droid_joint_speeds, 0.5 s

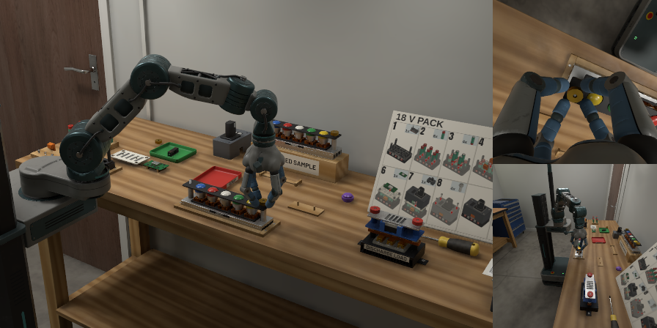R joints 86 -27 37 75 0 68 -127, 317 -563 92, 0 0 -100, 37 93 0, 31, tips 0 -25 157, 25 0 157, 0 25 158, -24 0 158. Torso joints 588. Base. Camera -1007 -1400 875, 76 51 -40, 56 -83 0

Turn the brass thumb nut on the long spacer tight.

[0.05, -0.07, 0.03, -0.03, 0.00, 0.01, -0.84, 0.96, 0.000, 0.008, 0.000, -0.011, 0.000, -0.003, 0.000, -0.011, -0.004, 0.011, 0.000, -0.003, 0.000, 0.000, 0.000, 0.000]
